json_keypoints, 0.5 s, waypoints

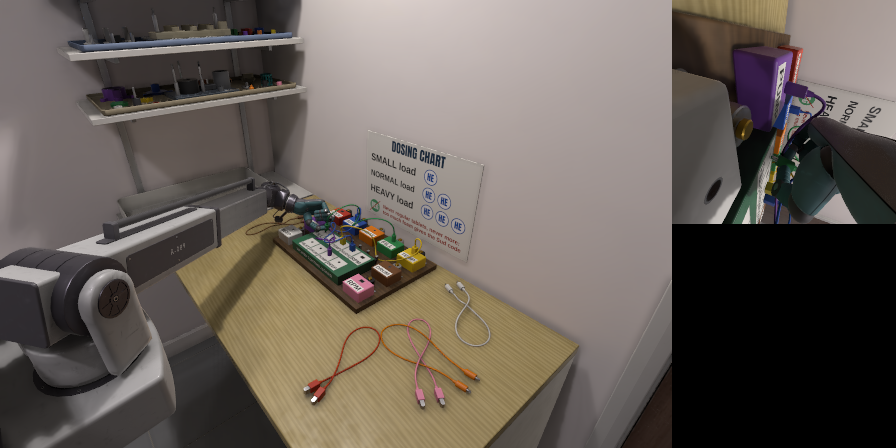R 758 201 72, -9 -88 -47, 99 -14 6, 0, tips 17 38 103, 19 59 103, 7 33 70, -8 28 64, -17 31 57. Base. Camera 45 -591 693, 60 63 -49, 72 -70 -3
{"arm": {"points": [768.6, 306.4, 128.6, 747.7, 202.5, 71.5, 767.5, 199.7, 72.8], "thumb": [17.2, 38.4, 103.2], "index": [18.9, 59.3, 103.1], "middle": [6.7, 32.7, 69.9], "ring": [-8.2, 28.5, 64.2], "little": [-17.2, 30.8, 56.5]}, "base": [0.0, 0.0, 0.000]}

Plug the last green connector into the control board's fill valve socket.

{"arm": {"points": [768.6, 309.7, 121.7, 747.8, 205.7, 64.7, 767.5, 203.0, 66.0], "thumb": [23.3, 68.3, 76.6], "index": [27.2, 31.5, 75.4], "middle": [6.7, 32.8, 69.8], "ring": [-8.7, 28.7, 62.6], "little": [-16.5, 30.9, 57.3]}, "base": [0.0, -0.1, 0.000]}
